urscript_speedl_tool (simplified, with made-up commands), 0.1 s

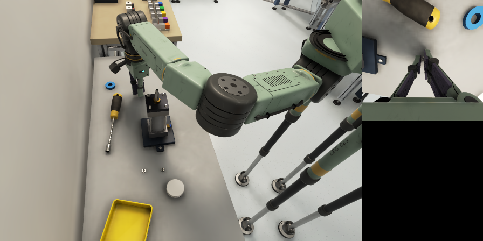R -105 554 569, 1 100 0, -48 0 88, 6. Base. Camera 584, 6 78 62, 100 -8 0

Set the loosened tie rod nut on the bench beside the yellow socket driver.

speedl(in_tool([-0.001, 0.002, 0.033, -0.01, 0.04, 0.00]), a=5)
rq_move(209)
set_base([0.000, 0.000, 0.00])
